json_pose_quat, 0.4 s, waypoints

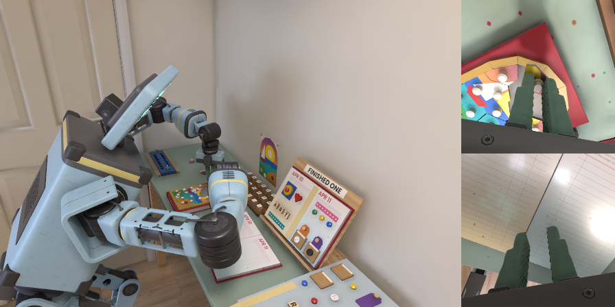R 438 -236 82, 1 0 -100, 51 -86 0, 21. L 522 112 78, 0 1 -100, 77 -64 0, 11. Base. Camera 63 -1037 769, 39 82 -42, 90 -43 1
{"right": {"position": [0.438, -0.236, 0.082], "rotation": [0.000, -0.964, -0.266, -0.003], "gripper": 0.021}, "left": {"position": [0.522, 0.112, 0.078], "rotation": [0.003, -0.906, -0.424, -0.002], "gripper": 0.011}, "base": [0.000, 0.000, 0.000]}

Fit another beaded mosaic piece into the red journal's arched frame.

{"right": {"position": [0.438, -0.236, 0.083]}, "left": {"position": [0.496, 0.050, 0.068], "rotation": [0.001, -0.885, -0.466, -0.003], "gripper": 0.008}, "base": [-0.001, 0.000, 0.000]}
